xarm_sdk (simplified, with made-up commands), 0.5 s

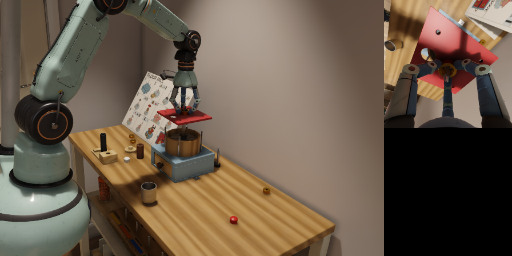R 480 69 243, -2 -3 -100, 100 4 -2, 31, tips 0 -23 146, 18 11 145, -22 12 146. Base. Camera -203 -941 641, 54 76 -36, 82 -57 5
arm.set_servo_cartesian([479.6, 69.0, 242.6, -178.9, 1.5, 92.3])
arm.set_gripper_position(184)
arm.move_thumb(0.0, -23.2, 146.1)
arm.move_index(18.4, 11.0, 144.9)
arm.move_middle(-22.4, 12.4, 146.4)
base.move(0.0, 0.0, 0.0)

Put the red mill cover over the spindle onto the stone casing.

arm.set_servo_cartesian([478.9, 68.8, 197.4, -179.0, 1.5, 92.3])
arm.set_gripper_position(97)
arm.move_thumb(-1.0, 1.9, 133.1)
arm.move_index(-6.2, -3.9, 129.4)
arm.move_middle(8.1, -8.0, 126.4)
base.move(-0.1, 0.1, 0.0)
